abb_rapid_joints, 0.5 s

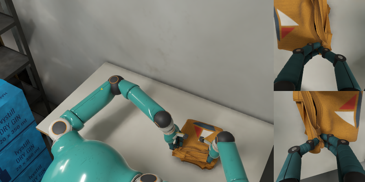R joints 96 110 -61 122 110 -64 28, 465 -314 105, 25 27 -93, 95 13 29, 1, tips 0 -8 142, 12 8 145, -12 11 145. L joints 133 23 -75 99 -96 84 -68, 420 -167 114, 30 -18 -94, -95 -12 -28, 0, tips 0 4 145, 12 -5 147, -12 -9 147. Torso joints 352. Camera -362 -589 1327, 55 46 -70, 60 -80 -5
T_ROB_R: MoveAbsJ [95.9,109.7,-60.9,122.0,110.1,-64.4,27.7], vmax, fine, tool0;
T_ROB_R: g_MoveTo 1.1;
T_ROB_R: Set_thumb [0.0,-8.4,141.8];
T_ROB_R: Set_index [11.5,8.4,145.1];
T_ROB_R: Set_middle [-11.5,11.2,145.5];
T_ROB_L: MoveAbsJ [133.0,22.8,-75.1,99.1,-96.0,83.6,-67.5], vmax, fine, tool0;
T_ROB_L: g_MoveTo 0.0;
T_ROB_L: Set_thumb [0.0,4.1,145.3];
T_ROB_L: Set_index [11.5,-5.2,147.1];
T_ROB_L: Set_middle [-11.5,-8.6,146.7];
Set_torso [351.5];

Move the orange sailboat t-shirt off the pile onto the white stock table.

T_ROB_R: MoveAbsJ [94.8,108.3,-61.5,121.3,109.2,-64.1,27.8], vmax, fine, tool0;
T_ROB_R: g_MoveTo 0.0;
T_ROB_R: Set_thumb [0.0,12.7,129.7];
T_ROB_R: Set_index [11.5,-10.4,135.8];
T_ROB_R: Set_middle [-11.5,-9.6,135.3];
T_ROB_L: Set_thumb [0.0,-24.6,125.9];
T_ROB_L: Set_index [11.5,19.9,133.4];
T_ROB_L: Set_middle [-11.5,14.8,134.1];
